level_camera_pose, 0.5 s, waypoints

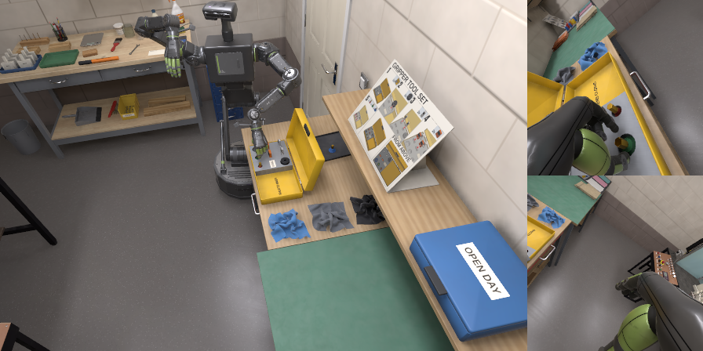R -475 892 1601, 0 100 0, 0 0 -100, 96, tips 15 -12 123, 21 106 124, 4 106 125, -13 107 122, -28 104 102. L -105 1331 1407, 0 100 0, -27 0 96, 19, tips 15 -23 124, 16 -71 125, 6 -43 74, -10 -40 66, -21 -39 60. Base. Camera 1397, -4 73 68, 100 6 0
R381723650500600500500500400096t500500500i500500500m500500500r500500500l500500500 L474833602500600500473500596019t500500500i500500500m500500500r500500500l500500500 B500500500

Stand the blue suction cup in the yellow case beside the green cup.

L475820609500600500473500596019
